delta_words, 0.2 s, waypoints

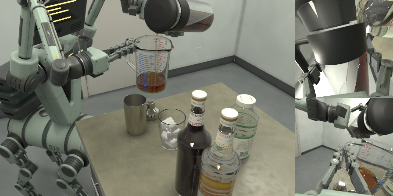R -60 337 817, 72 0 69, 69 0 -72, 8. L 113 244 838, 76 2 -65, -20 96 -20, 101. Camera 1529, 0 54 84, 100 1 0

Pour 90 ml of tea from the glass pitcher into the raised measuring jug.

R left 1 up 1 away 1 tipaway 0 close 8 L left 1 up 2 away 1 tipnear 1 close 9
